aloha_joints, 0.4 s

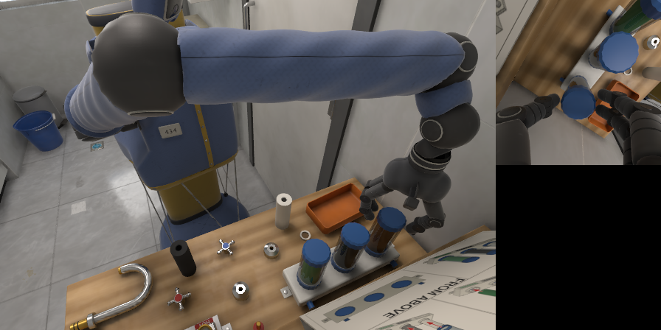R joints 124 -9 -107 75 -77 38 -33, 730 286 994, 0 0 -100, -90 -44 0, 65, tips 0 -44 176, 15 43 178, -15 43 178. Torso joints 478. Base. Camera 879 -151 1530, -62 32 -71, 49 87 -4
[2.168, -0.160, -1.864, 1.305, -1.352, 0.662, -0.575, 0.42, 0.000, -0.044, 0.176, 0.015, 0.043, 0.178, -0.015, 0.043, 0.178, 0.478, 0.000, 0.000, 0.000]

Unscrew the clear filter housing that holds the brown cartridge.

[2.107, -0.149, -1.772, 1.283, -1.455, 0.579, 0.191, 0.42, 0.000, -0.045, 0.176, 0.015, 0.044, 0.178, -0.015, 0.042, 0.178, 0.478, 0.000, 0.000, 0.000]
